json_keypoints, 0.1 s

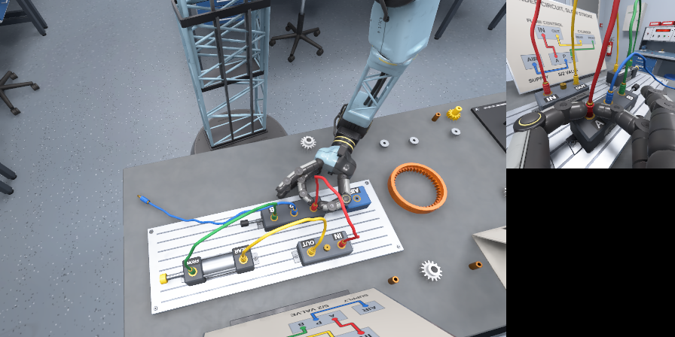R 680 -19 71, 61 -76 -20, -78 -63 1, 8, tips 0 -18 158, 30 95 176, 0 14 161, -30 95 176. Base. Camera 906 -273 781, -48 18 -86, 37 93 -2
{"arm": {"points": [606.2, 72.8, 94.9, 690.7, -10.1, 70.7, 668.8, -27.6, 70.9], "thumb": [0.0, -17.6, 158.0], "index": [30.3, 95.1, 175.9], "middle": [0.0, 13.8, 161.1], "ring": [-30.3, 94.6, 176.1]}, "base": [0.0, 0.0, 0.000]}

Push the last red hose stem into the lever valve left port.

{"arm": {"points": [598.8, 81.5, 97.8, 689.4, 3.6, 73.5, 655.2, -23.9, 73.8], "thumb": [0.0, -27.6, 158.0], "index": [30.3, 110.1, 168.0], "middle": [0.0, 23.8, 160.2], "ring": [-30.3, 109.6, 168.1]}}
